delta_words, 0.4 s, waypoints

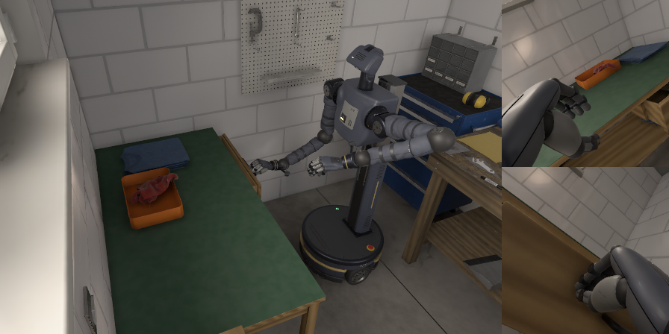R 14 1248 1698, -81 46 -37, -42 -89 -20, 0, tips 14 40 124, 21 48 125, 4 49 124, -12 51 122, -27 53 109. L 301 964 1332, -51 84 21, 86 50 8, 39, tips 15 -20 124, 21 -73 125, 4 -74 125, -12 -74 122, -27 -76 109. Base. Camera 1333, 0 58 82, 100 -1 0

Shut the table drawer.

R left 22 down 2 near 8 cw 1t501504499i500501500m500500500r500500500l500500500 L left 1 tipaway 0 open 1t500501500i500500500m500500500l500500500 B500500500
